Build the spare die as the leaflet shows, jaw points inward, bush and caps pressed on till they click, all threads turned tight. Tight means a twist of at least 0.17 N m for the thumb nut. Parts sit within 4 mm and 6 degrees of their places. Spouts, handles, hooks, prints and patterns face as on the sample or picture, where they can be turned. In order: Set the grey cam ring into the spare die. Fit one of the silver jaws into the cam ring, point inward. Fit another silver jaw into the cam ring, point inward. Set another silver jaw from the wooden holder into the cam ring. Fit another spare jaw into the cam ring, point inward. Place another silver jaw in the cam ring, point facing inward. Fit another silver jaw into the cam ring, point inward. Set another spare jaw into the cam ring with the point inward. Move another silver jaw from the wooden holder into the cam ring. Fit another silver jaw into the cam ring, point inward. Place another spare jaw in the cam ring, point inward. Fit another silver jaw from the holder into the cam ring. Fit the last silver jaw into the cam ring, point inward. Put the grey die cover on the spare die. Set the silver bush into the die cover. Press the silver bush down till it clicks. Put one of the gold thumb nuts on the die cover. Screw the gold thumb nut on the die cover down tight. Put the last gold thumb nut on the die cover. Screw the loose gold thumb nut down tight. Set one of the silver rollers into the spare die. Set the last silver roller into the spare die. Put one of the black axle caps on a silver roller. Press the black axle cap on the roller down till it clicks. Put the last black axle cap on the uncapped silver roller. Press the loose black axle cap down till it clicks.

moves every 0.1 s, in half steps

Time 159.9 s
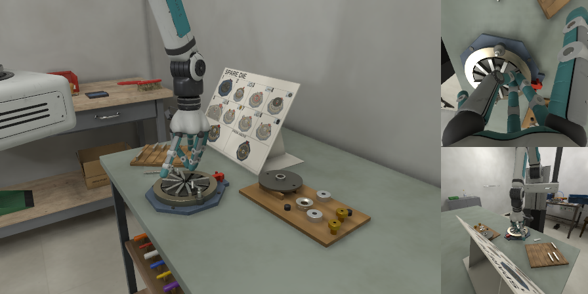C522 R475593453498600492598501479000t500492647i607465635m507505650r494504651l396466637e449440420

R459482531508452503500t500457501i506498495m524537497r475538497l493498494
R455492534512428503500t500467499i504499496r477533497l492498493
R453498534514416501500t500478497i504499496m513519495r486521495
R455498532514412499500i503499497r493511496l497499497
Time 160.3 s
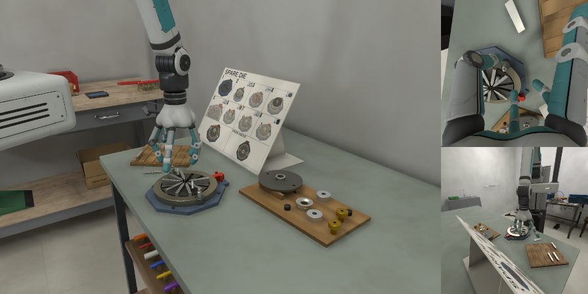C522 R465591461499600499597501526080t500451647i610465632m528539648r472538649l388464630e442438422

R457496533514412497500
R457498531512412495500
R457498531513412493500
R457500533513414491500i503499497
